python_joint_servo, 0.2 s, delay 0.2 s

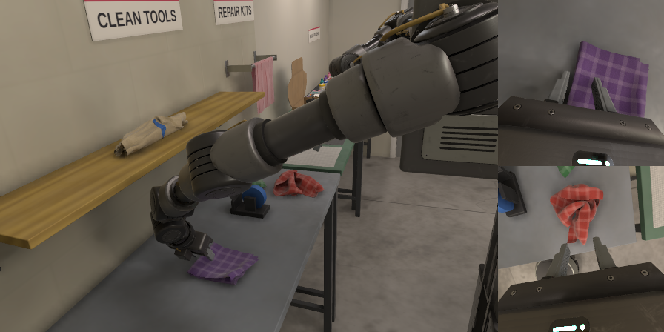R joints 91 80 -120 121 -47 -25 -59, 411 -476 181, 34 1 -94, 1 -100 -1, 42. L joints 67 3 -121 36 -25 34 -129, 618 40 29, -1 -57 -82, -100 2 -1, 41. Torso joints 941. Base. Camera 128 759 637, 38 -84 -38, -92 -38 -8
right.servo_j([1.590, 1.396, -2.090, 2.106, -0.822, -0.435, -1.030])
right.gripper.move(0.042)
left.servo_j([1.168, 0.061, -2.106, 0.624, -0.439, 0.597, -2.251])
left.gripper.move(0.041)
torso.move(0.941)
base.move(0.000, 0.000, 0.000)

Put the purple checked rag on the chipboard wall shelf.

left.servo_j([1.162, 0.053, -2.111, 0.607, -0.435, 0.605, -2.251])
